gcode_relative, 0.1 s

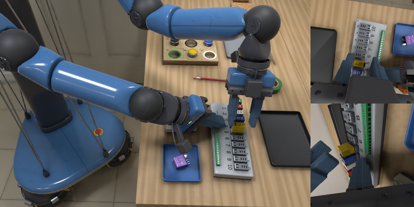R 656 283 36, 36 78 -52, -27 -44 -86, 0. L 706 297 87, 32 -28 -91, -67 -75 0, 40. Camera 895 -110 617, -51 39 -77, 60 80 1

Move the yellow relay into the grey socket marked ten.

T1 G91 G1 X-1.0 Y-0.3 Z-5.0 A0.0 B-0.2 C-0.2 S0.0
T2 G91 G1 X-0.3 Y0.5 Z-0.5
